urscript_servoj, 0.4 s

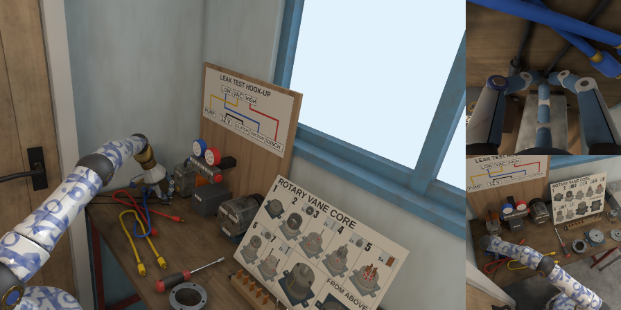R joints -22 65 23 42 -46 68 1, 703 262 816, 35 -21 -91, 70 70 11, 14, tips 0 -16 146, 11 10 145, -12 8 147. Torso joints 419. Base. Camera -35 -638 1536, 72 56 -41, 65 -75 10
servoj([-0.3768, 1.1313, 0.4003, 0.7386, -0.7954, 1.1891, 0.0207])
rq_move(230)
set_thumb([0.000, -0.016, 0.146])
set_index([0.011, 0.010, 0.145])
set_middle([-0.012, 0.008, 0.147])
set_torso([0.419])
set_base([0.000, 0.000, 0.0000])

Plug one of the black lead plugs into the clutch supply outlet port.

servoj([-0.3604, 1.2275, 0.4721, 0.5000, -0.7083, 1.3283, -0.1443])
rq_move(218)
set_thumb([0.000, -0.020, 0.146])
set_index([0.014, 0.011, 0.146])
set_middle([-0.015, 0.010, 0.147])
set_base([0.000, 0.000, 0.0001])
